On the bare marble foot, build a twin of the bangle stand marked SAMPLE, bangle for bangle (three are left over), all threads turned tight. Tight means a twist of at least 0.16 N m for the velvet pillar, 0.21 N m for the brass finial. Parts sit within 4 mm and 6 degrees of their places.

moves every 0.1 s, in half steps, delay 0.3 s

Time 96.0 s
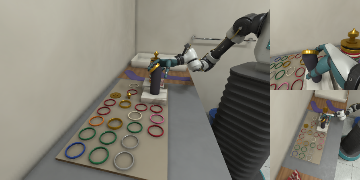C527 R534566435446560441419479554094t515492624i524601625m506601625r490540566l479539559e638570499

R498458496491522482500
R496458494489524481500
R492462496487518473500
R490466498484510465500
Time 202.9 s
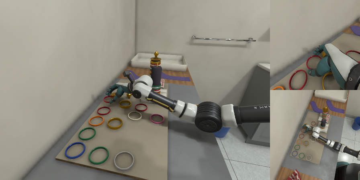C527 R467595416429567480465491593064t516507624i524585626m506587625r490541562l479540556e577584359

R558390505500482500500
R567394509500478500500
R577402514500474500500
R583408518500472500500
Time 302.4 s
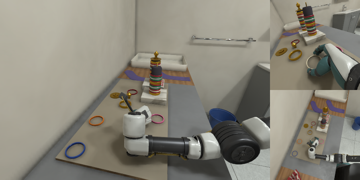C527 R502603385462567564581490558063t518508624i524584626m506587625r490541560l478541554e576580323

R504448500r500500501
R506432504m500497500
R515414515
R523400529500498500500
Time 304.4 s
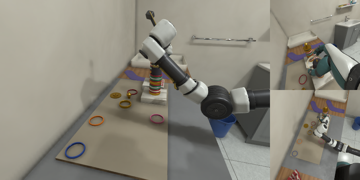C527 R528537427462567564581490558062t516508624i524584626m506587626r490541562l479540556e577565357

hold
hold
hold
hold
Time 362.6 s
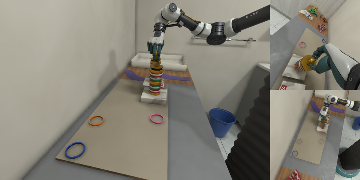C527 R532545432501600500457501410022t515528624i523565625m506564625r490543556l478541551e615514451

R502496498500586502500
R502496496500586502500
R502498496500586502500t504528489m500488495
R502498496500590500500t502515496i498491498m500494498
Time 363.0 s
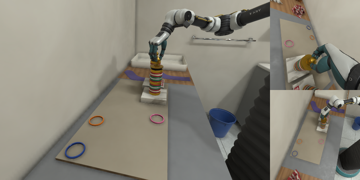C527 R533545432500600500410501456021t515529624i525566625m506564625r490543556l478541551e631502464

R500498498500594500500t500501500i500501500m500501500
R500498498502598500500t500501500
R500498498502604498500t500501500
R502500496500608498500
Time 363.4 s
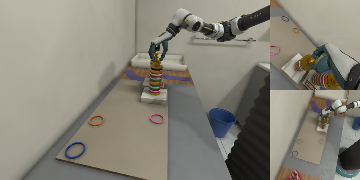C527 R533545432499600500401499511022t515528625i525566626m506565625r490543556l478541551e631519456

R500500492500582498500t501499499i500502500m500503500
R498500490t502494499i500507500m500507500r500499502l500499503
R498498494502484498500t502493499i499507500r500498506
R500498500502434498500t501495500i499503500r500499505l501498506
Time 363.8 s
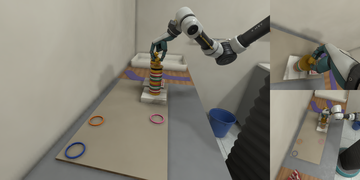C527 R533545433499600499423500564025t513526625i525567625m506565625r490543556l478541551e622537433

R504496502502402500500t500499500r500499503l500499504
R504496498500392500500r500500502l500500502
R504494492498392498500r500500502l500500502
R504494490498400498500r500500502
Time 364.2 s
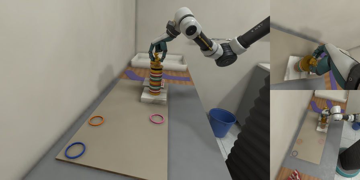C527 R532546432500600501415500553038t515520624i524573625m506572625r490541561l478540555e620538430

R502494490498406500500r500500502
R500496494498412500500r500500502l501500502
R498496496498414500500
R498496498498416500500r500500502
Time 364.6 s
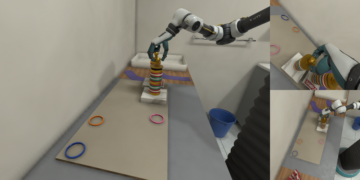C527 R533545432501600501401501489037t515521624i524572625m506572625r490541563l478539558e631515458

R500496498498414500500t500501501i500497500m501499501r500499501
R502496498498410500500t500504501i500495500m501496501
R502496498498402500500i500495500
R502496494498410500500t500506500i500495500m500494500
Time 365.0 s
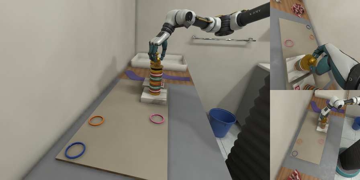C527 R533546432500600501421501439036t515521624i524572625m506572625r490541566l479539560e630504463

Rt500503499i500499499m500498499
R502496496502496500500t500509498i499496499m499496498r500500498l500500499
R504496500502548500500t501513497i499496499m499496498r500500497l500500497
R504496502502582500500t501516496i499494499m499494498
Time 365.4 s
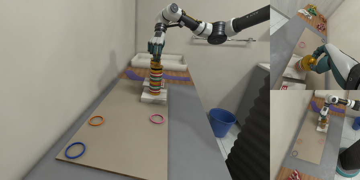C527 R533545432500600500467500406027t515525625i524567626m507567626r490540566l479539560e617513453

R504496500500594500500t502517495i499493498m500493498r500500497l501500497
R500496498500592502500t502516495i499490497m500491497r500500497l501501498
R500496496500590502500t502514496l501501498
R500496494500588502500t502512497i499491498r500500497l500500498
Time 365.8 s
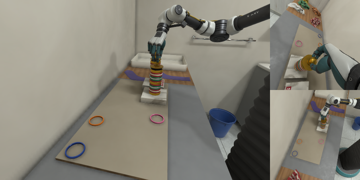C527 R533546432501600501440501420023t515529624i524566625m506567625r490540563l479539557e622511457

R500496496500588502500m500493498l500500498
R500496496500588502500t502511497i499492498r500501497l500500498
R500496498500592500500t502511497i499494498m500494498l500501498
R498498498500598500500t502509498i499495499m500495499l500501498
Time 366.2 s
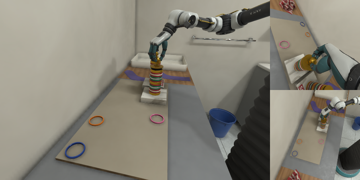C527 R533546432500600500406501466022t515528624i524566625m506566625r491540560l479540554e632502464

R498498498502602500500t502508498m500496499r499501499
R500498498502606500500m500497499r499501499l500501499
R500498496502604498500t501507498i499497499m500498499
R500498496502568498500t500503500i500499500m500499500r501500500
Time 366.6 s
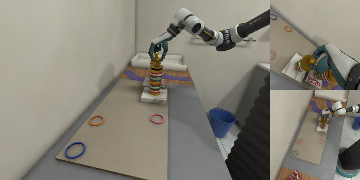C527 R533545432500600499403500524023t515527624i524565625m506565625r491541557l479541552e630523452

R500498496502522498500t500499500i500501500m500501500r501499501l500499501
R502498500502462498500t501497500i500504500m500503500
R502498500502418500500t501496500i500506500m500505500
R504496500500396500500t501496500i500506500m500506500r500499502l501499503
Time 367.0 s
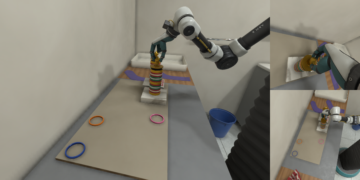C527 R532545432499600500430500572024t514526625i524565625m506565625r490541557l478542551e618540424

R504496496500392498500t500497500r499500506l501499504
R504494492498396498500t500499500l500499503
R502494490498402500500r500500503
R502494492498408500500r500500502l500500502
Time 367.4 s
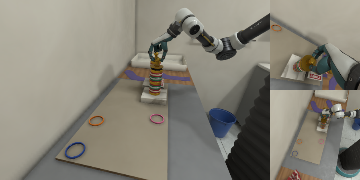C527 R533546433500600501403500523036t515521625i524572625m506571625r491540560l479540554e628526449

R500496496498414500500r500500502
R498496498498416500500
R498496500498416500500r500500502l500500502
R500496498498414500500t500506500i500495500m500496500
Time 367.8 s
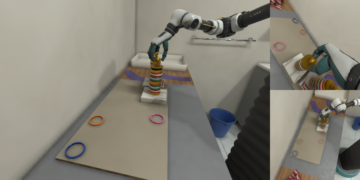C527 R533546432500600501405501470036t515521625i524572625m506572625r490540564l478540557e632506463

R502496498498406498500
R502496496500398500500t500506500m500496500
R502496494500422500500t500502500i499500500
R502498494500464500500t500507498i499497499m500497499r500500499
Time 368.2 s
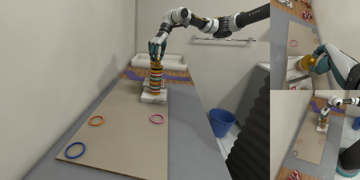C527 R533545432500600501440501420029t515525625i524569625m506569625r490540566l478540559e624509458

R502498498500520498500t501514496i499493498m500494498r500500497l501500498
R502498500502566500500t501519494i499491498m500493497
R502496500502592500500t501519494r500500497l501501497
R502496498502596502500i499491498m500492497r500500497
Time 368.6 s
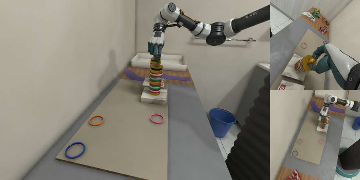C527 R533546432500600500469500405025t516527624i523567625m506567625r490540566l478540559e615514450

R500496496500590502500r500500497l500500498
R500496496500586502500t502516495r500500497l500500498
R500496496500588502500t502516496i498492498r500500497l500500498
R500496496500588502500t503515496m499493498l500501498
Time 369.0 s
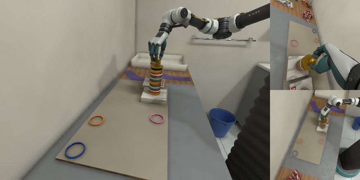C527 R533546432501600501420501440022t515529624i524566625m506567624r490540561l479540556e629505462

R498496496500592502500t502514496r500501497l500501498
R498496498500596502500t502514496i499493498m500494498l500501498
R498496500500602500500t502513496l500501498
R498496500502606500500t501512497i499494499m500495499r499501499
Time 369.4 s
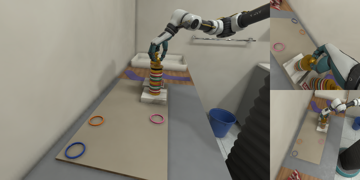C527 R533546432500600500401500485023t515529624i523566625m506566624r490540559l479541553e632506463

R498498498502610498500m500496499
R500498496502588498500t500507498i500498499m500499499r500501500
Rt500501500i500501500m500501500r501499500
R502498500502490498500t501499500i500503500m500503500l500500501
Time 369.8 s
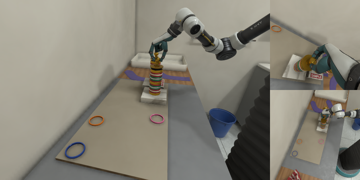C527 R533545432499600500417499556023t516527624i523565625m506565624r490541556l478542551e622537432

R502498500500438498500t502497500i500505500m500504500
R502496500500404498500t502497500i500505500m500505500
R504496498500392500500m500503500
R504496494500392500500t500499500m500501500
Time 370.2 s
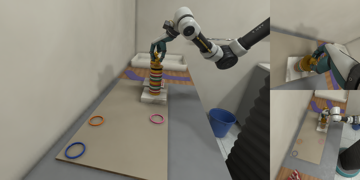C527 R532545432500600500425499566027t515525625i524567625m506567625r491541557l478542551e618540424

R504496492498400500500
R502496492498406498500t499499500r500499502l501498502
R500494494498412498500i500501500m500501501r499500505l500499503
R498496496498414500500t499499500r499500505l501498505
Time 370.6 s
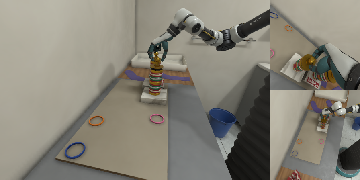C527 R533546432500600502400500506033t516523624i524571625m506571624r491541557l478542552e630523452

R498496498498414500500r499500503l500499504
R500496498498416500500t499502500m500499500r500500505l501499505
R502496498498410498500t499505500i500496500m500495500l500499503
R502496498498402498500t500505500m500495500
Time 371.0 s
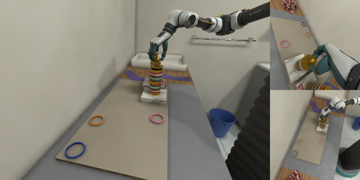C527 R533546432500600501413501451035t516522624i524572625m506572625r490540561l479540556e631503464

R502496494498406500500t500505500i500496500m500495500
R502496492498442500500t500501500i500501500m500499500r500500501
R502496496500478500500t500506498i500498499m500497498r500500499l501500499
R504496498t501514496i499495499m500494497r500500497l501500497
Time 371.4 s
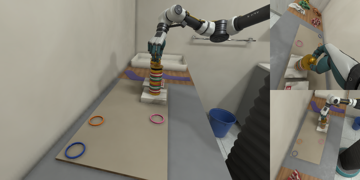C527 R533545432500600500454501411028t515526624i524569625m506569626r490540565l478539560e621511456

Rt501521493i499491498m500491496
Rt502522493i499492498m500490496r500500497l501500497
R502496496500502500500t502520493r500500497l501500497
Rt502520494i499493498m499489497
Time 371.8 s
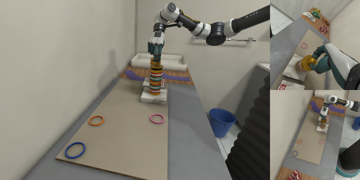C527 R533546432500600500470500405023t515528624i523566624m506566625r490540564l479539558e614514450

Rm499490497r500500497l500500498
Rt502518495i499494499m500491497r500500497l500500498
R502496498502528500500t501517495i499495499m500492497
R500498500502564500500t501515495i500496499m500493497r500501498l500501498
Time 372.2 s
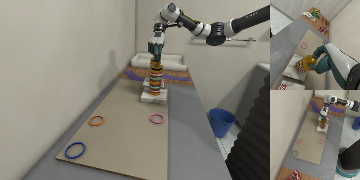C527 R533546432500600500469500405022t515528624i523565624m506566625r490540561l480539555e614514450

R502496500502592502500t501514496i500497499m500494498
R502496500500596502500t501513497
R500496498500588502500m500493498r499501499l500501499
R498498496500586502500i499495499m500492497
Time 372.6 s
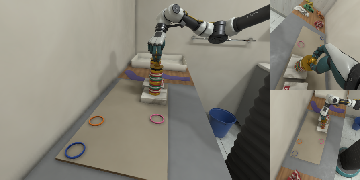C527 R533546432501600501447501415022t516528624i524565625m506566625r491540558l479540552e619513454

R498498496500586502500r499501499l500501499
R498498496500588502500
R498498498500590500500t501512497i499496499m499493498r500502499l500501500
R498498500500594500500t501511497
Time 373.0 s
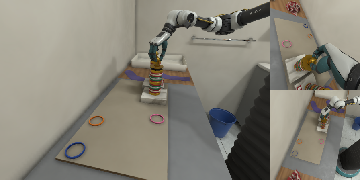C527 R533546432500600501407500464023t516529624i524566625m507566625r490541557l478541551e632503464

R498498500500600500500i499497499m499494498
R498498500502604500500t500511497
R500498500502608498500t499511497
R500498498502592498500t499507499i500499500m500498500
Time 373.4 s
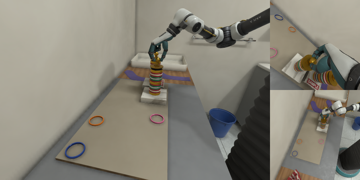C527 R533545432500600500401500515023t517528624i524566625m506566625r490543556l478542551e631519455

Rt500501500i501500500m500500501
R502498500502496498500t501498500i500502500m500502500
R502498502502442498500t502497500i500504500m500504500
R502498500502408500500t501496499i500505500m500505499
